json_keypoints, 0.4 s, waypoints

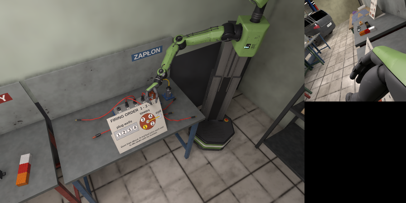R 481 -682 331, 84 22 -50, 22 -97 -6, 28, tips 15 26 124, 24 68 125, 6 69 125, -10 40 66. Base. Camera 1390 -621 1348, -66 -5 -75, -6 100 -1
{"arm": {"points": [380.9, -707.9, 391.6, 476.2, -658.5, 332.9, 486.5, -704.9, 330.0], "thumb": [15.3, 25.8, 123.9], "index": [23.6, 68.4, 125.3], "middle": [6.5, 68.6, 125.2], "ring": [-9.8, 40.2, 66.1]}, "base": [0.0, 0.0, 0.000]}

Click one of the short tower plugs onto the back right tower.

{"arm": {"points": [383.1, -614.4, 377.5, 479.6, -585.4, 308.0, 480.6, -633.1, 305.9], "thumb": [15.4, 25.6, 124.0], "index": [23.7, 68.0, 125.4], "middle": [6.5, 68.2, 124.8], "ring": [-9.8, 40.2, 66.2]}, "base": [0.0, 0.0, -0.001]}
